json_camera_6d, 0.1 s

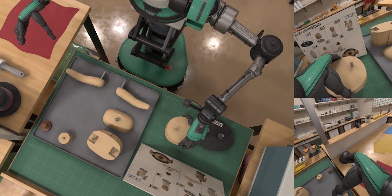R -405 -218 888, 13 85 51, -98 17 -3, 96, tips 15 -12 123, 21 106 124, 4 106 125, -13 107 122, -28 104 102. L 163 140 1039, -23 9 97, 26 -95 15, 96, tips 16 15 122, 21 -111 121, 4 -112 123, -13 -109 121, -28 -103 103. Base. Camera 1187, 0 -20 -98
{"right": {"position": [-0.405, -0.218, 0.888], "rotation": [0.113, 0.502, -0.857, -0.985, 0.170, -0.031], "gripper": 0.096, "thumb": [0.015, -0.012, 0.123], "index": [0.021, 0.106, 0.124], "middle": [0.004, 0.106, 0.125], "ring": [-0.013, 0.107, 0.122], "little": [-0.028, 0.104, 0.102]}, "left": {"position": [0.163, 0.140, 1.039], "rotation": [-0.938, -0.284, -0.201, 0.256, -0.955, 0.153], "gripper": 0.096, "thumb": [0.016, 0.015, 0.122], "index": [0.021, -0.111, 0.121], "middle": [0.004, -0.112, 0.123], "ring": [-0.013, -0.109, 0.121], "little": [-0.028, -0.103, 0.103]}, "base": [0.000, 0.000, 0.000]}

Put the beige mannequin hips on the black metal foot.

{"right": {"position": [-0.405, -0.217, 0.888], "rotation": [0.113, 0.502, -0.857, -0.985, 0.170, -0.031], "gripper": 0.096, "thumb": [0.015, -0.012, 0.123], "index": [0.021, 0.106, 0.124], "middle": [0.004, 0.106, 0.125], "ring": [-0.013, 0.107, 0.122], "little": [-0.028, 0.104, 0.102]}, "left": {"position": [0.163, 0.139, 1.030], "rotation": [-0.938, -0.284, -0.200, 0.256, -0.954, 0.154], "gripper": 0.096, "thumb": [0.012, -0.014, 0.125], "index": [0.020, -0.089, 0.126], "middle": [0.004, -0.096, 0.125], "ring": [-0.012, -0.101, 0.123], "little": [-0.028, -0.103, 0.103]}, "base": [0.000, 0.000, 0.000]}
